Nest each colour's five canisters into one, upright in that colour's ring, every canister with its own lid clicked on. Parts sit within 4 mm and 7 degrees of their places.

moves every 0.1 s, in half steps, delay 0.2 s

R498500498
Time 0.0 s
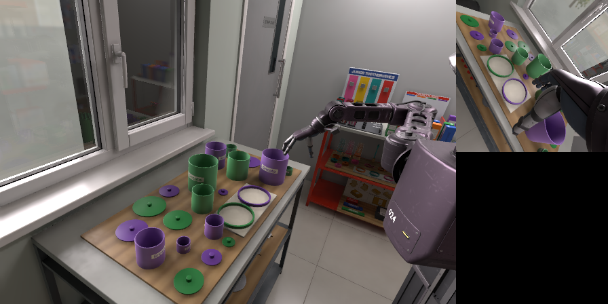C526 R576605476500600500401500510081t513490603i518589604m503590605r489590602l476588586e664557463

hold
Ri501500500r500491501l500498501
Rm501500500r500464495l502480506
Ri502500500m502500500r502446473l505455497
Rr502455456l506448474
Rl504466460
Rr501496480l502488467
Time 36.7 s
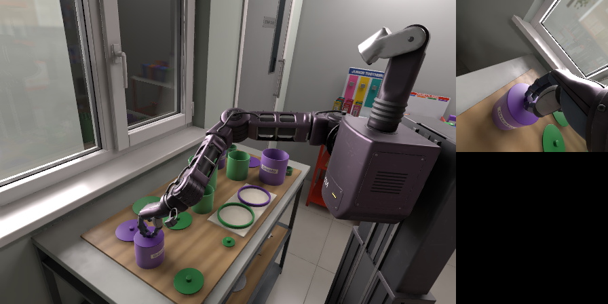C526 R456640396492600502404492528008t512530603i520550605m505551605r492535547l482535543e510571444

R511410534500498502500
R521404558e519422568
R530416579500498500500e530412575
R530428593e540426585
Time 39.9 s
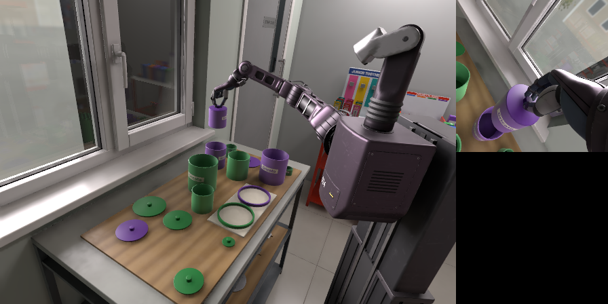C526 R497586549492600500401492510008t513529604i520550606m506550605r491536547l482535543e577559511

hold
hold
R502498496
hold
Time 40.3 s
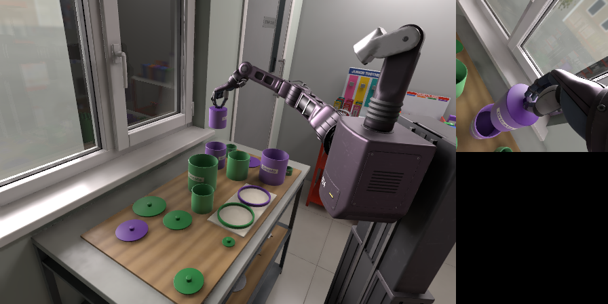C526 R497587551492600501401492510008t513529604i520550606m506550605r491536547l482535543e576559511

hold
hold
hold
hold
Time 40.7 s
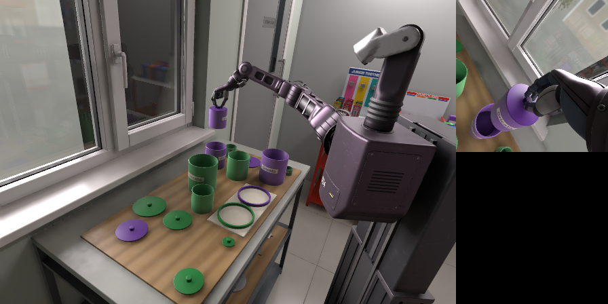C526 R497587551492600501401492510008t513529604i520550606m506550605r491536547l482535543e576559511

R500504496e498502498
R500520496e500518498
R502536496e500534500
R502550498e500546500
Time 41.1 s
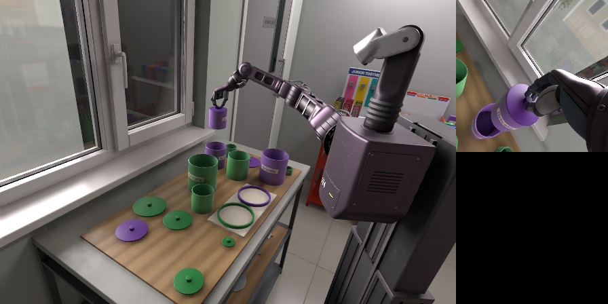C526 R497588551492600501401492510008t513529604i520550606m506550605r491536547l482535543e576559511

R500552498e500546500
R500544496e500542500
R502534496e498536500
R502532496e498536500
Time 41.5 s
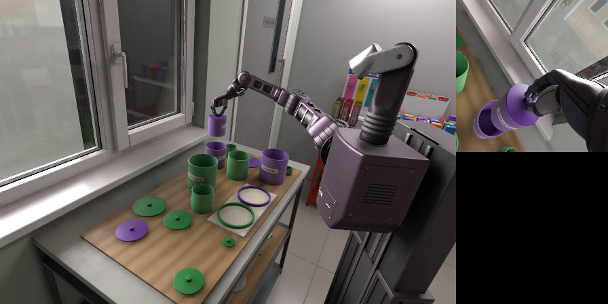C526 R497598551492600501401492510008t513529604i520550606m506550605r491536547l482535543e576567511

R502528496e496532498
R502518496e496526498
hold
hold
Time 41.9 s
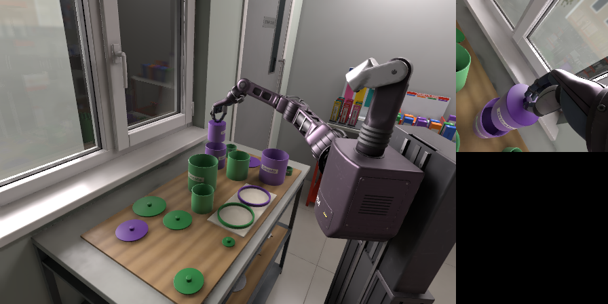C526 R497604550492600501401492510008t513529604i520550606m506550605r491536547l482535543e576575511

hold
hold
hold
hold
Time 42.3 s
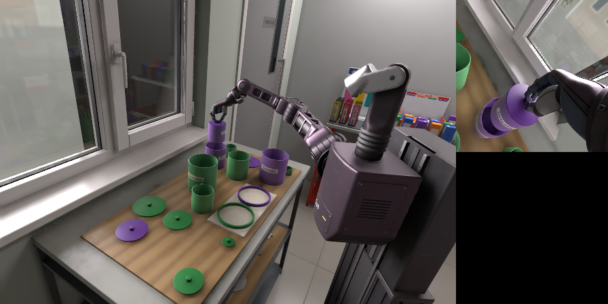C526 R497604550492600501401492510008t513529604i520550606m506550605r491536547l482535543e576576511

R500504496
R500512496
R500516496t502514495
R502516496
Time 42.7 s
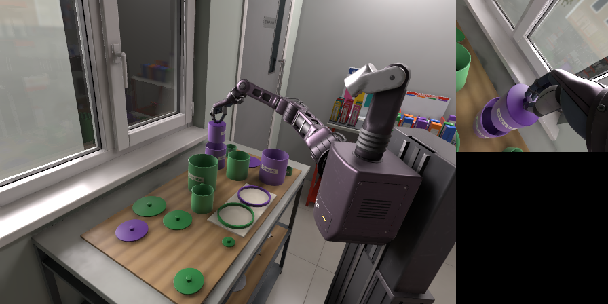C526 R497605550492600501401492510008t513529604i520550606m506550605r491536547l482535543e576576511

R502510496
hold
hold
hold
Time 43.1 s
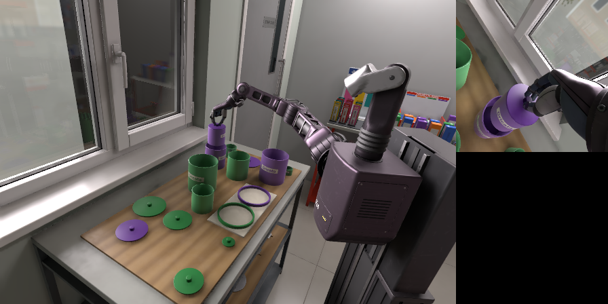C526 R497608550492600501401492510008t513529604i520550606m506551605r491536547l482535543e577578511

hold
hold
hold
R500498494
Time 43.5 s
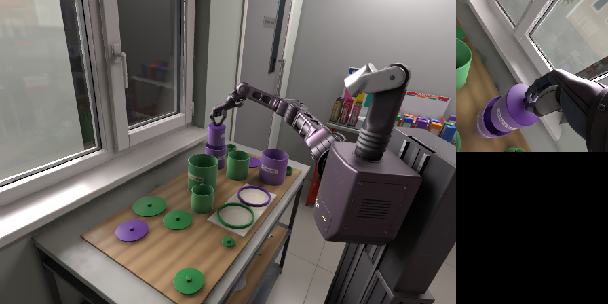C526 R497608550492600501401492510008t513529604i520550606m506551605r491536547l482535543e577578511

hold
hold
hold
hold
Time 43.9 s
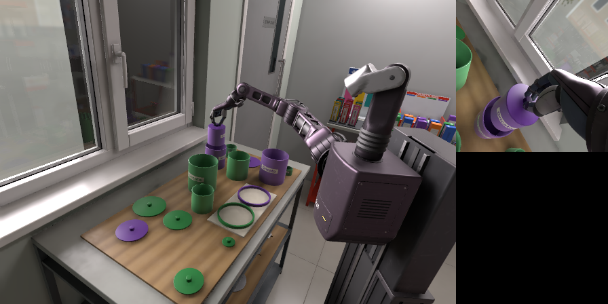C526 R497608550492600501401492511008t513529604i520550606m506551605r491536547l482535543e577578511

hold
hold
R504502496
R506506494
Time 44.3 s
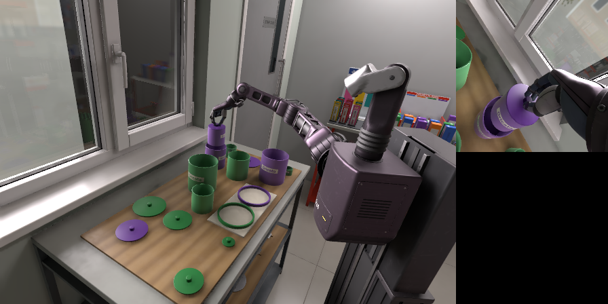C526 R497608550492600501401492510008t513529604i520550606m506551605r491536547l482535543e577578511

R506508492
R504510492
R504524494
R502542498
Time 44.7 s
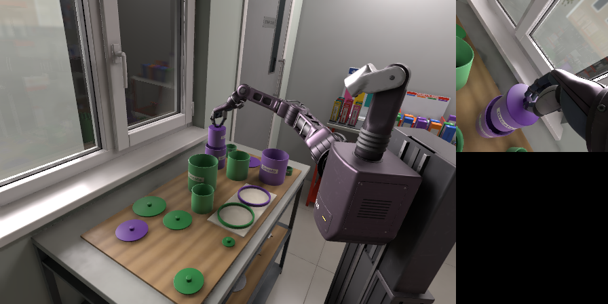C526 R498610549492600501401492510008t513529604i520550606m506551605r491536547l482535543e578579511

R502564498
R502580498
R502586498
R502582498
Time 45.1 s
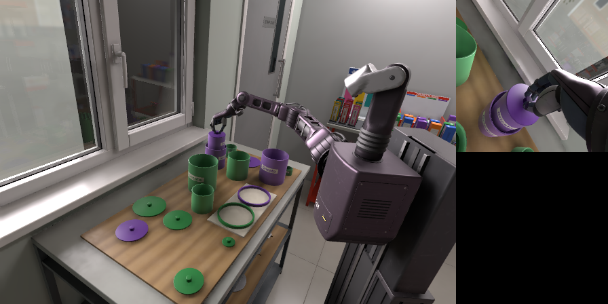C526 R498620549492600501401492510008t513529604i520550606m506551605r491536547l482535543e579581511

R502562498502500500500
R502544498
R502526498
R502514496t501510497i499494498m500497499
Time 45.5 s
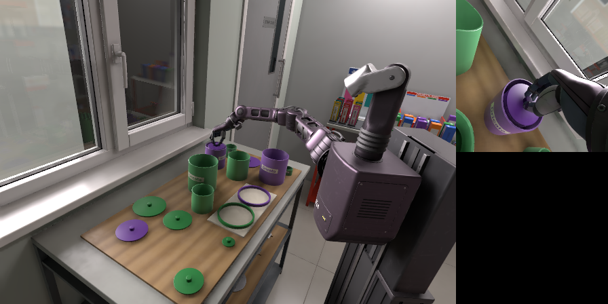C526 R498635550492600501401492510008t513529604i520550606m506551605r491536547l482535543e579583511

R502506496t500504499i500498499m500499499
Rt500499500i500501500m500501500
Rt500497500i500503500m500503500
Rt500496500i499504500m500504500
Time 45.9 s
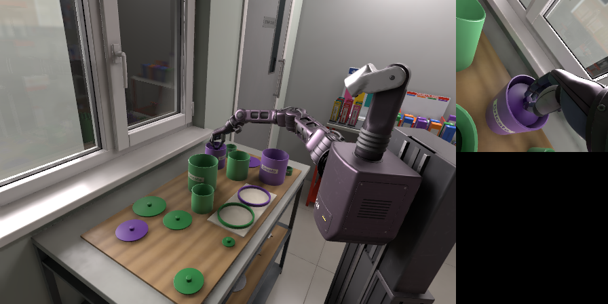C526 R498638550492600501401492510009t513529604i521550606m506551605r491536547l482535543e578584511

hold
Rt500497500i500502500m500501500
Rt500497500
Rt500497500
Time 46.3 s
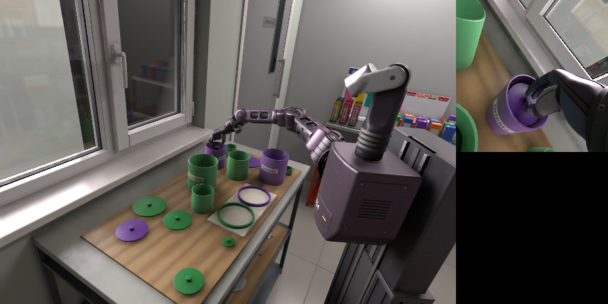C526 R498639550492600501401492510015t512527604i520554606m506555605r491536547l482535543e578584511

Rt500497501
Rt500497501
hold
Rt501497501
hold
R502492498
R502480498t501496500
R500458494t500496500i500503500m500502500r500500502l500500502
R496434488t499499500r500500503l500498504
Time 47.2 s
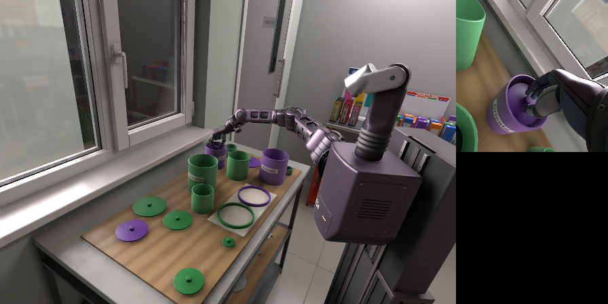C526 R499638550492600501401492510018t513524605i521554606m506555605r491536547l482535543e578584511

R487426470i499502500r500499503l500499503
R475432444r500498505l501498504
R462448421l501499503
R452464405r500499504
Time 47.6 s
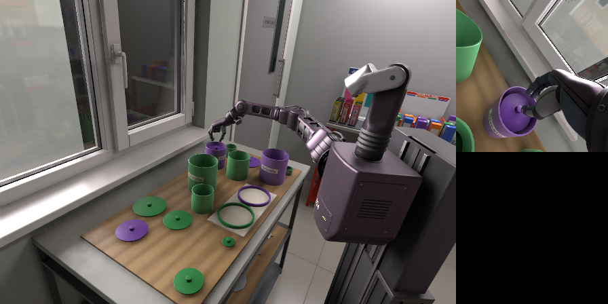C526 R497626546492600501401492510022t513522605i520557606m506556605r491536550l481534546e580583511

R448480397
R446488395l500500501
R446494393r500500501
R446498393
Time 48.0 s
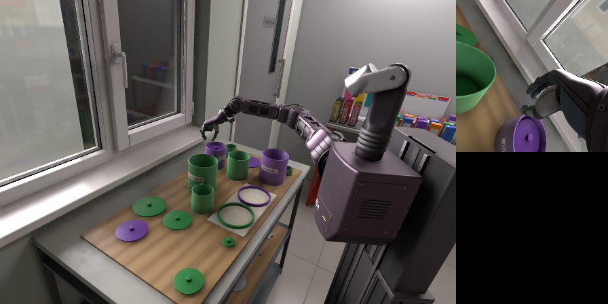C526 R488619528492600502401492510022t512522605i520557606m506557605r491534554l482533549e580582511

R446502393
R446504393
R446508393
R448510395e432472477
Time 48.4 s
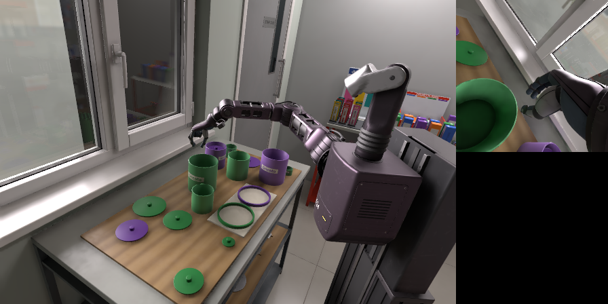C526 R477619507492600502401492510022t512522605i520557606m506557605r491534555l482533550e572578510

R446510395
R446508395
R448514395
R448516395
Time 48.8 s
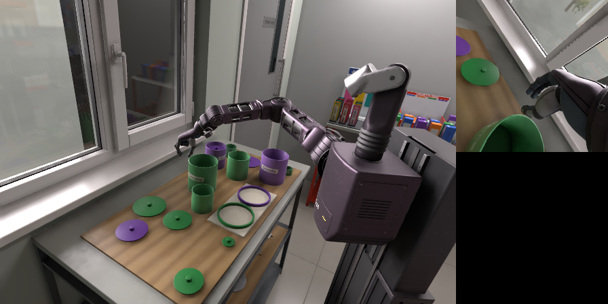C526 R466621487492600502401492510022t512522605i520557606m506557605r491534555l482533550e558573506

R448516395e419488448
R448516395e421490442
R448520397e423496436
R448522397e427504431
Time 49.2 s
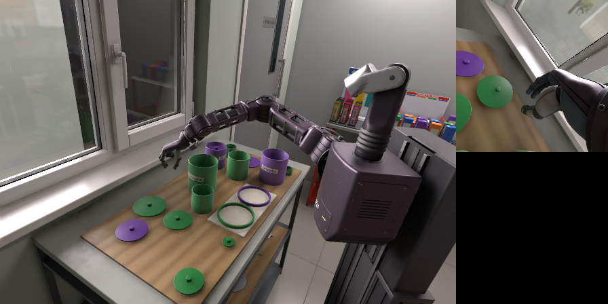C526 R456625466492600501401492510022t512522605i520557606m506557605r491534555l482533550e543570497

R450528397e428510425
R452530399e434516423
R452538403e438526419
R452546405e442532413
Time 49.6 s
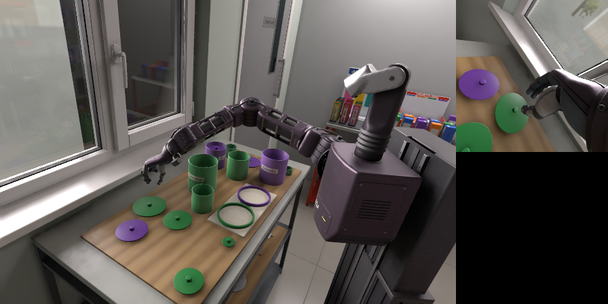C526 R445630446492600501401492510022t512522605i520557606m506557605r491534555l482533550e527570482

R458556415
R467566429
R477564450
R489550474
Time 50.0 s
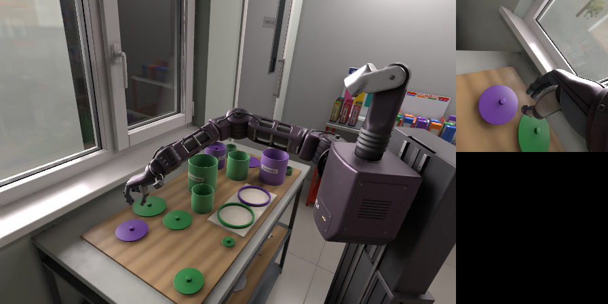C526 R436640428493600501401493510022t512522605i520557606m506557605r491534555l482533550e516576465

R498530490
R502512498
hold
hold
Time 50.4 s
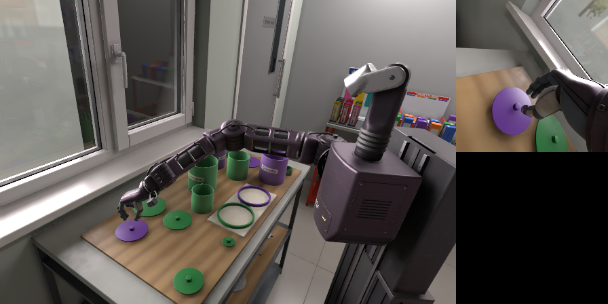C526 R434649423492600501401492510022t512522605i520557606m506557605r491534555l482533550e513584457

hold
hold
hold
R500498500
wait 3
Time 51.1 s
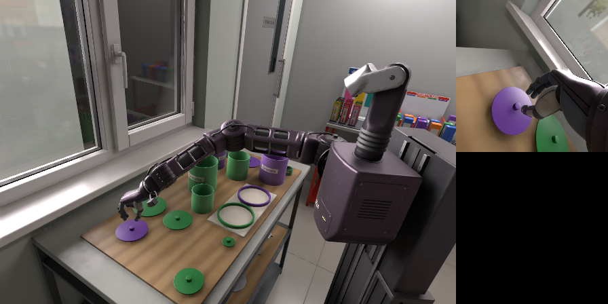C526 R433649423492600501401492510022t512522605i520557606m506557605r491534555l482533550e513584457

R504510496
R504522496
R504534496
R502538496
R502534498e498514488
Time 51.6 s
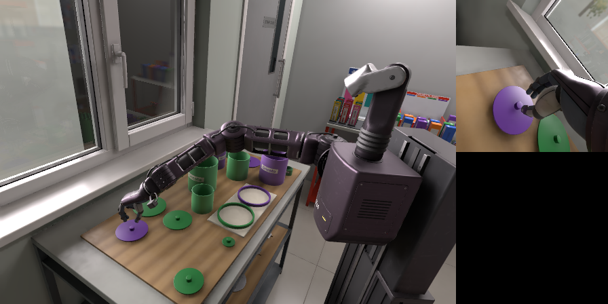C526 R434651423492600501401492510022t512522605i520557606m506557605r491534555l482533550e513586457

R502524498t500506500i500494500m500495500e498508490
R502512498e500506496
R502506498500500500500i500493500m500495500
Rt500505500i500493500m500494500
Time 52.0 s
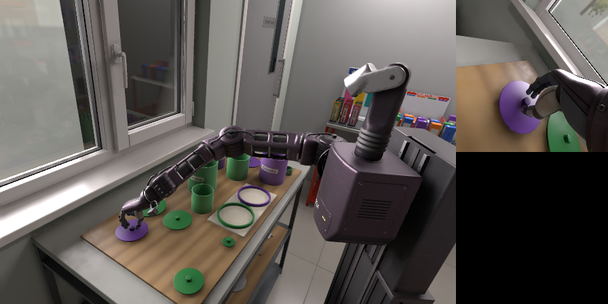C526 R434658423492600501401492510020t512523605i520556606m506556605r491534555l482533550e512589455

Rt500506500i500493500m500494500
Rt500503499i500497499m500499499
Rt501508497i499496498m499497498
Rt501513495i498494497m499495497r500500497l501500498
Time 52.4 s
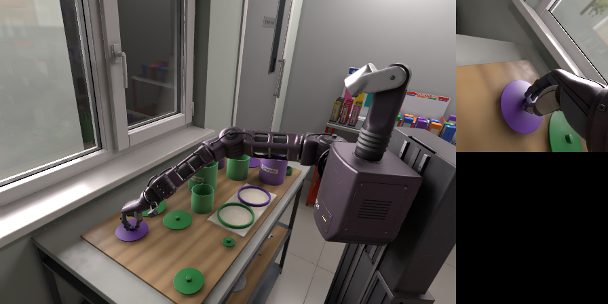C526 R434659423492600501401492510010t512527605i520549607m506550606r491534555l482533550e512590455

R502494498t502515495i498493497m499494497
R502478498m500494497
R502450498i499492497m500493497r500500498l501500498
R502418500r500500498
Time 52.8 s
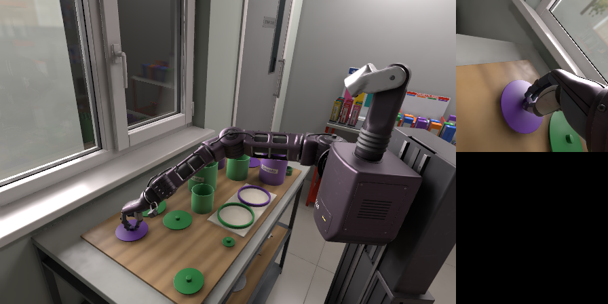C526 R434659423492600501401492510008t512528604i520549606m505550605r491534553l482533548e512590455

R502396498r500500498l500500498
R502382498e506432514
R502380496t501514495r500500498l500500498e508428508
R502386498
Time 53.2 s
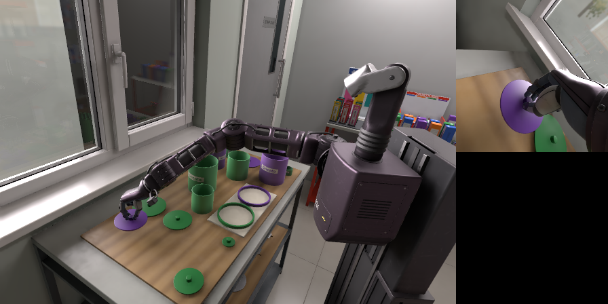C526 R434645423492600501401492511008t513528605i520548606m505550605r491534551l483533546e513582458

R502404498
R502432498r500501498l500501499
R502460498
hold
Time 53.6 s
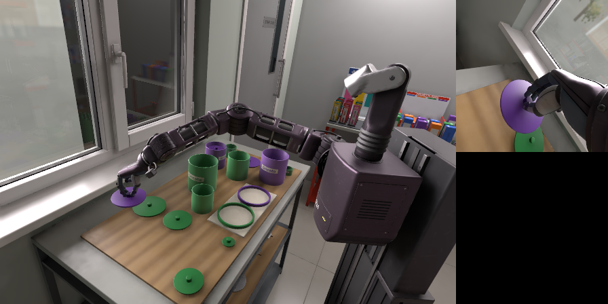C526 R434623423492600501401492510008t512529604i520548606m505550605r492534549l482533545e515569460

hold
hold
Rr500501499l500501499
hold
hold
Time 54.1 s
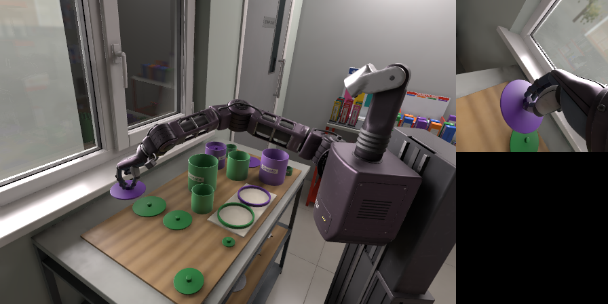C526 R434618423492600501401492510008t512529604i520548606m505550605r492535547l482534543e515567460

R502500496
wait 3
B500499499
B497494489
B491484473
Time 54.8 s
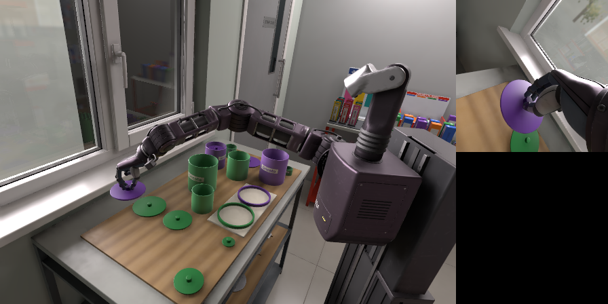C526 R434618423492600501401492510008t512529604i520548606m505550605r492535547l482535543e515567460

B485472454
B481465442
B479462436
B481464441
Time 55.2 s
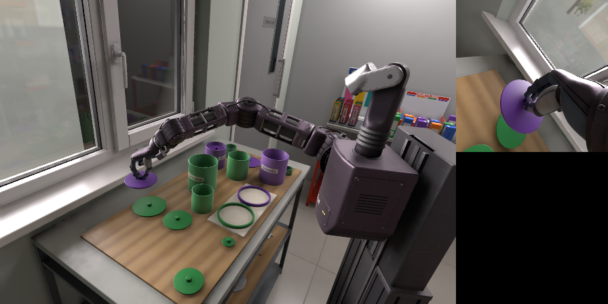C526 R441618445492600502402492519008t512529604i520548606m505550605r492535547l482535543e523567472

B485471452
B490481468
B496492485
B498491486
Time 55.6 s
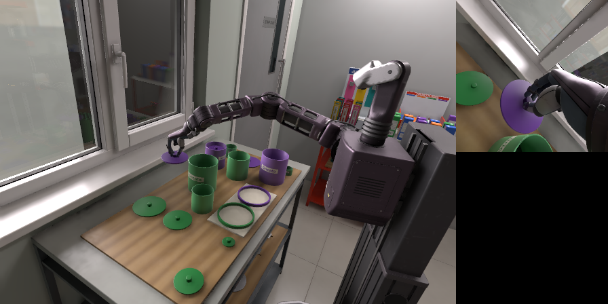C526 R460618485492600503407492535008t512529604i520548606m505550605r492535547l482535543e546567498

B496481471
B493468452
B491461440
B490458437
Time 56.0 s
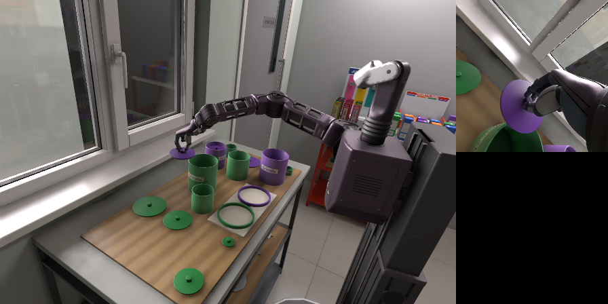C526 R467619498494600504409492541008t512529604i520548606m505550605r492535547l482535543e554568506

B491462443
B493470455
B496481471
Ri498491497r500501500
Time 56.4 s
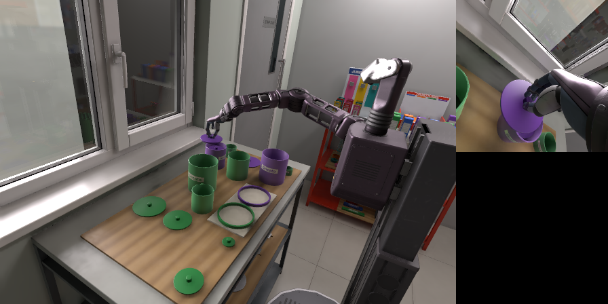C526 R494618539493600504417492556008t512529604i520548606m505550605r492535547l482535543e580567531

hold
hold
hold
hold
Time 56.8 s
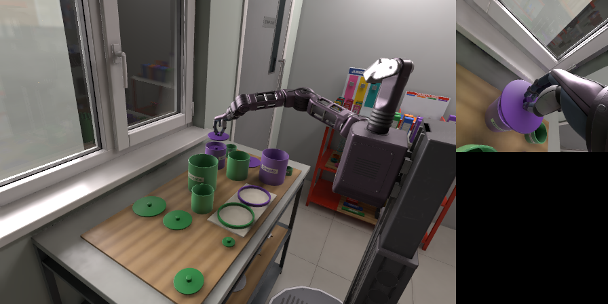C526 R499618545494600505419492558008t512528604i520548606m505550605r492536547l482535543e588567536

hold
hold
hold
hold
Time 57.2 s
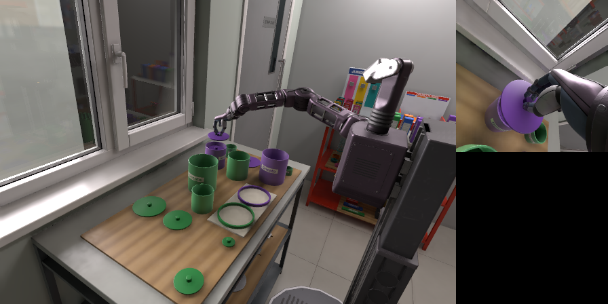C526 R500618545494600505419492558008t512528604i520548606m505550605r492536547l482535543e588567537

hold
R500506502500496500500t503514496
R496516508500490500500
R494528516500484500500
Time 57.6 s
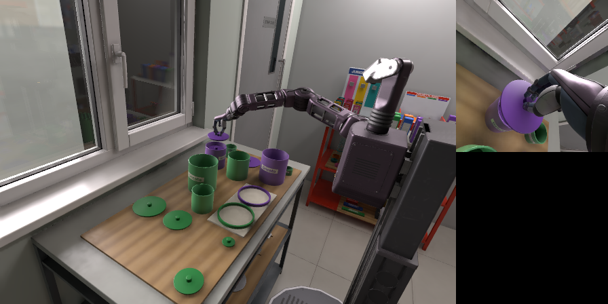C526 R499618545494600505419492558008t512528604i520548606m505550605r492536547l482535543e588567537

R492534520500478500500
R494532518500480500500
R496524514500486502500
R498512506500492502500
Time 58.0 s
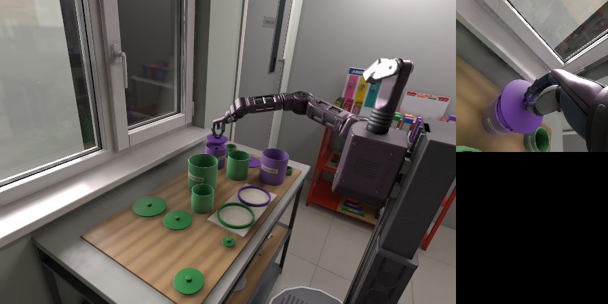C526 R498624549494600504413493548008t513528605i520548606m505549605r492536547l482535543e589572538

hold
Rt501515495m500495498
hold
hold
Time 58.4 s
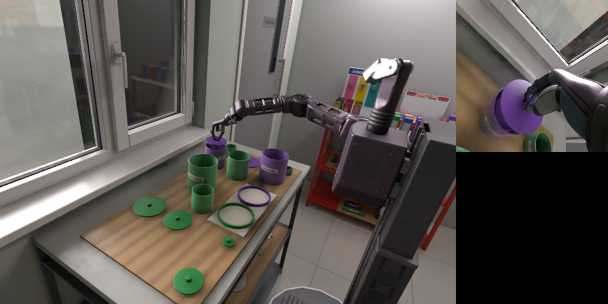C526 R497627550493600503410492544008t513528605i520548606m505549605r492536547l482535543e589575538

R500506494500500498500
R500516492498500496500
R500520492
R500518494500500498500
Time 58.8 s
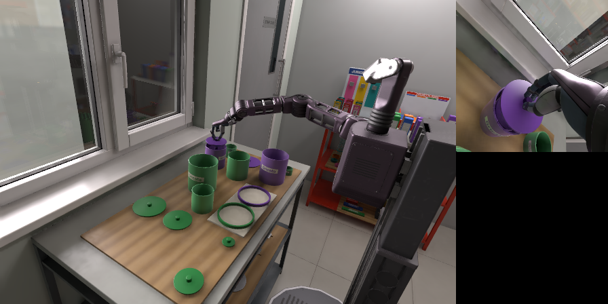C526 R497628550494600503410493544008t512528605i521548606m506550605r492536547l482535543e588575538

R502516496
R502516496
R500524498
R498530498500500502500
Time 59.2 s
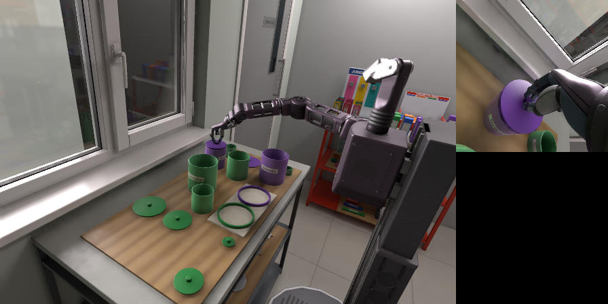C526 R497632549495600503410494544008t512528605i521548606m506550605r492536547l482535543e588577538

R500538498502500502500
R498548500
R496548502i498492497m499493497
R496548504500500498500
